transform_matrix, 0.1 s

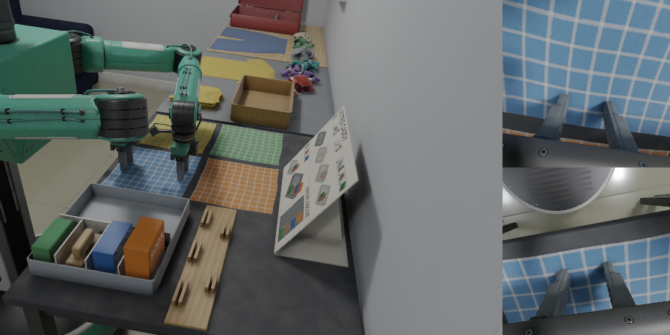R 324 94 813, 1 0 -100, -1 100 0, 41. L 512 92 815, -1 0 -100, 0 100 0, 43. Base. Camera 799 -933 1523, -6 84 -53, 99 13 11
right matrix: -1.000 -0.006 0.008 0.324 -0.006 1.000 -0.004 0.094 -0.008 -0.004 -1.000 0.813; gripper: 0.041
left matrix: -1.000 0.004 -0.006 0.512 0.004 1.000 0.000 0.092 0.006 0.000 -1.000 0.815; gripper: 0.043
base: 0.000 0.000 0.000

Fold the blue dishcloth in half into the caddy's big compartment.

right matrix: -1.000 -0.006 0.009 0.324 -0.006 1.000 -0.004 0.094 -0.009 -0.004 -1.000 0.811
left matrix: -1.000 0.004 -0.006 0.511 0.004 1.000 0.000 0.092 0.006 0.000 -1.000 0.812
